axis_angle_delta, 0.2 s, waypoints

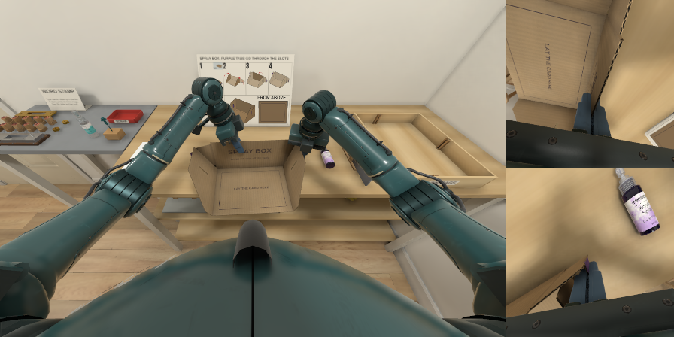R 535 -173 852, 20 -6 -98, -28 -96 0, 1. L 537 41 881, 3 -34 -94, 100 4 1, 1. Base. Head 0 49. Camera 108 0 1266, 66 0 -75, 0 -100 0

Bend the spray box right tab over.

right position: 0.0 -0.1 0.0; rotation: 0.08 0.42 -0.90 1.1; gripper: 0.0
left position: 0.0 0.1 0.0; rotation: 0.14 0.97 -0.22 0.6; gripper: 0.0
base: 0.0 0.0 0.0
head: 0.0 -0.1
